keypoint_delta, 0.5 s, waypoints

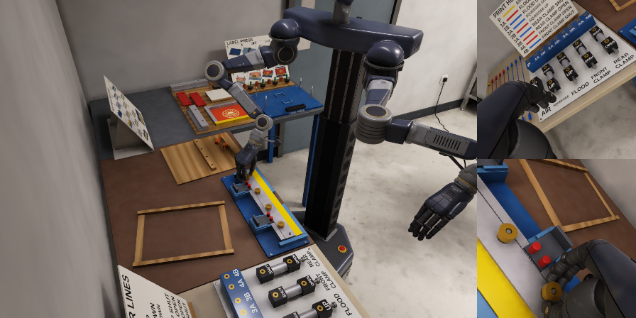R 30 957 1158, 1 100 0, -71 1 -70, 19, tips 15 30 124, 24 64 126, 6 64 126, -10 40 66, -21 39 59. L 529 740 677, 0 100 0, 91 0 42, 96, tips 15 12 123, 21 -106 124, 4 -106 125, -13 -107 122, -28 -104 102. Base. Camera 1014, -1 60 80, 100 1 0

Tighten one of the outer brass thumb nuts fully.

R501500500489501486510500513t503530488i497482494m499485493r500500495l501501496 L500500500500500500500500500 B500500500
